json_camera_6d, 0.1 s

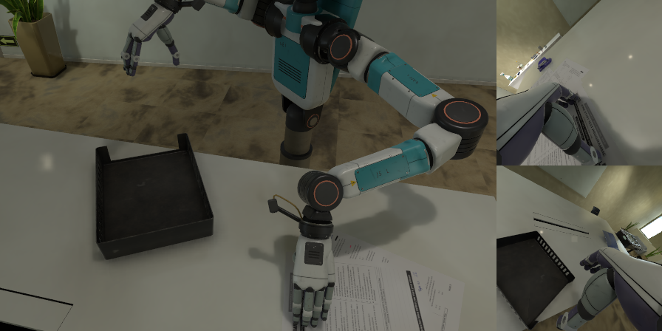R -227 -239 893, -1 76 65, -84 35 -42, 93, tips 15 -10 122, 21 103 119, 4 105 123, -13 105 119, -28 101 98. L 105 259 757, -1 75 66, 12 -65 75, 93, tips 15 10 122, 21 -103 119, 4 -105 123, -13 -106 119, -28 -102 98. Camera 703, 1 -76 -65
{"right": {"position": [-0.227, -0.239, 0.893], "rotation": [0.543, 0.553, -0.632, -0.839, 0.345, -0.420], "gripper": 0.093, "thumb": [0.015, -0.010, 0.122], "index": [0.021, 0.103, 0.119], "middle": [0.004, 0.105, 0.123], "ring": [-0.013, 0.105, 0.119], "little": [-0.028, 0.101, 0.098]}, "left": {"position": [0.105, 0.259, 0.757], "rotation": [-0.993, -0.089, 0.084, 0.122, -0.655, 0.746], "gripper": 0.093, "thumb": [0.015, 0.010, 0.122], "index": [0.021, -0.103, 0.119], "middle": [0.004, -0.105, 0.123], "ring": [-0.013, -0.106, 0.119], "little": [-0.028, -0.102, 0.098]}}

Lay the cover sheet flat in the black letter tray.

{"right": {"position": [-0.227, -0.239, 0.893], "rotation": [0.544, 0.552, -0.632, -0.839, 0.345, -0.420], "gripper": 0.093, "thumb": [0.015, -0.010, 0.122], "index": [0.021, 0.103, 0.119], "middle": [0.004, 0.105, 0.123], "ring": [-0.013, 0.105, 0.119], "little": [-0.028, 0.101, 0.098]}, "left": {"position": [0.106, 0.262, 0.759], "rotation": [-0.993, -0.088, 0.084, 0.122, -0.655, 0.746], "gripper": 0.093, "thumb": [0.015, 0.010, 0.122], "index": [0.021, -0.103, 0.119], "middle": [0.004, -0.105, 0.123], "ring": [-0.013, -0.106, 0.119], "little": [-0.028, -0.101, 0.098]}}
